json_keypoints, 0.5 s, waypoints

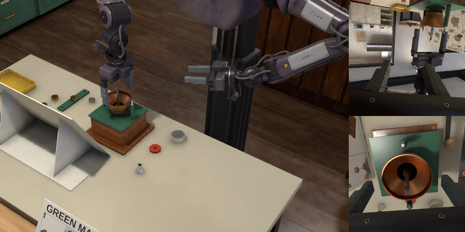R 468 -76 175, 0 0 -100, -99 -11 0, 110. L 283 81 229, 48 -87 -12, 88 48 0, 53. Base. Camera 1402 938 1200, -60 -49 -63, -65 76 3
{"right": {"points": [468.2, -76.6, 294.5, 532.7, -69.3, 174.5, 403.5, -83.3, 174.5]}, "left": {"points": [225.6, 185.2, 243.5, 314.6, 98.1, 229.0, 251.0, 63.3, 228.8]}, "base": [0.0, 0.0, 0.000]}

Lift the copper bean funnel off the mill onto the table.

{"right": {"points": [468.2, -76.9, 269.4, 532.7, -69.3, 149.5, 403.6, -83.5, 149.4]}, "left": {"points": [226.1, 185.8, 243.3, 315.0, 98.7, 228.7, 251.4, 63.9, 228.5]}, "base": [0.0, 0.1, 0.000]}
